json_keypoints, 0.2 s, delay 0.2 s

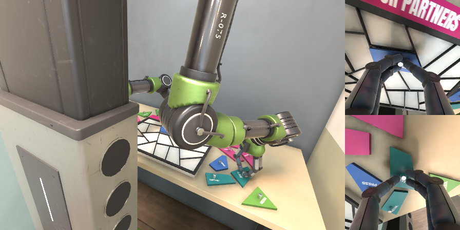R 324 -333 832, 0 0 -100, -46 -89 0, 11, tips 0 -14 145, 12 14 146, -12 14 146. L 435 37 852, 1 -1 -100, 21 -98 2, 1, tips 0 9 145, 12 -9 147, -12 -9 146. Base. Camera -284 -296 1267, 83 40 -40, 46 -88 8
{"right": {"points": [324.0, -333.3, 951.5, 330.8, -319.8, 831.5, 316.9, -347.0, 831.6], "thumb": [0.0, -13.7, 145.4], "index": [11.5, 14.0, 146.2], "middle": [-11.5, 14.0, 146.2]}, "left": {"points": [434.3, 38.9, 971.7, 437.4, 26.9, 851.8, 433.0, 47.3, 851.5], "thumb": [0.0, 9.1, 145.4], "index": [11.5, -9.1, 146.7], "middle": [-11.5, -8.6, 146.3]}, "base": [0.0, 0.0, 0.000]}

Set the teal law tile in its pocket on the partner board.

{"right": {"points": [324.7, -333.6, 946.7, 329.2, -324.9, 826.7, 320.1, -342.7, 826.7], "thumb": [0.0, -7.1, 145.4], "index": [11.5, 7.7, 146.3], "middle": [-11.5, 7.8, 146.3]}, "left": {"points": [435.1, 39.3, 963.0, 438.1, 27.7, 843.2, 433.9, 47.2, 842.9], "thumb": [0.0, 6.5, 144.4], "index": [11.5, -6.3, 145.6], "middle": [-11.5, -7.5, 146.1]}, "base": [0.1, 0.0, 0.000]}
